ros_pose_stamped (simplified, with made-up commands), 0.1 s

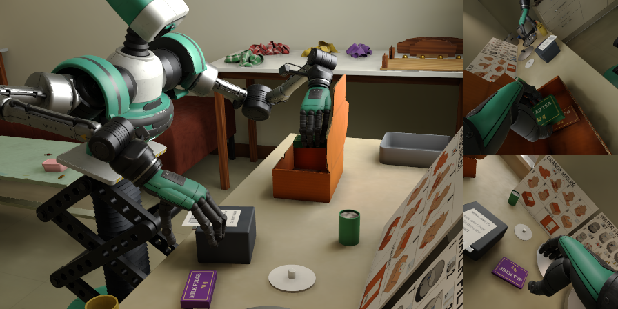R 484 -448 871, 6 1 -100, 94 33 6, 63, tips 15 8 124, 20 85 126, 4 85 126, -12 86 122, -28 88 109. L 529 123 869, -1 -5 -100, -10 99 -5, 49, tips 15 -11 124, 21 -75 126, 4 -75 125, -13 -76 121, -27 -88 110. Base. Camera 898 -1151 1311, -40 85 -34, 91 41 -6
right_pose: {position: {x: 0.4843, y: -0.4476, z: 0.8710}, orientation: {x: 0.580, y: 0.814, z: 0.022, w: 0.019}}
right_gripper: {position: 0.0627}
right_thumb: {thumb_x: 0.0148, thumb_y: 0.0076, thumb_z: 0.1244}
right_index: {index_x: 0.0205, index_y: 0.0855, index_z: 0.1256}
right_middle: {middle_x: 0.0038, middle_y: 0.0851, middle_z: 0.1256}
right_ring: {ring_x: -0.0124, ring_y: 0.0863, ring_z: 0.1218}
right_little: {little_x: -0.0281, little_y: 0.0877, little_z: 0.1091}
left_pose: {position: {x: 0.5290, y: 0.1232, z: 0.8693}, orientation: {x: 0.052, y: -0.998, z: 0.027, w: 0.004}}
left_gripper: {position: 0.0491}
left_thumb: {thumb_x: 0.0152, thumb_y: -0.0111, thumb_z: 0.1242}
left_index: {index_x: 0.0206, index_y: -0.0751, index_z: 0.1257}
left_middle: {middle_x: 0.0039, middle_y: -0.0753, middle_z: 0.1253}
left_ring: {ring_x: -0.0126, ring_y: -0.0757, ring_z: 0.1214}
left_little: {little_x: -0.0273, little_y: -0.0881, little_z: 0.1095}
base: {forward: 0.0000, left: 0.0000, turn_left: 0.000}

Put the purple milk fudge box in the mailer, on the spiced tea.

right_pose: {position: {x: 0.4837, y: -0.4457, z: 0.8666}, orientation: {x: 0.580, y: 0.814, z: 0.021, w: 0.019}}
right_gripper: {position: 0.0642}
right_thumb: {thumb_x: 0.0148, thumb_y: 0.0052, thumb_z: 0.1244}
right_index: {index_x: 0.0209, index_y: 0.0881, index_z: 0.1256}
right_middle: {middle_x: 0.0039, middle_y: 0.0882, middle_z: 0.1256}
right_ring: {ring_x: -0.0124, ring_y: 0.0889, ring_z: 0.1218}
right_little: {little_x: -0.0275, little_y: 0.0897, little_z: 0.1086}
left_pose: {position: {x: 0.5292, y: 0.1231, z: 0.8647}, orientation: {x: 0.052, y: -0.998, z: 0.027, w: 0.004}}
left_gripper: {position: 0.0341}
left_thumb: {thumb_x: 0.0153, thumb_y: -0.0340, thumb_z: 0.1204}
left_index: {index_x: 0.0203, index_y: -0.0622, index_z: 0.1235}
left_middle: {middle_x: 0.0046, middle_y: -0.0684, middle_z: 0.1242}
left_ring: {ring_x: -0.0121, ring_y: -0.0733, ring_z: 0.1213}
left_little: {little_x: -0.0274, little_y: -0.0893, little_z: 0.1095}
base: {forward: 0.0000, left: -0.0001, turn_left: 0.000}
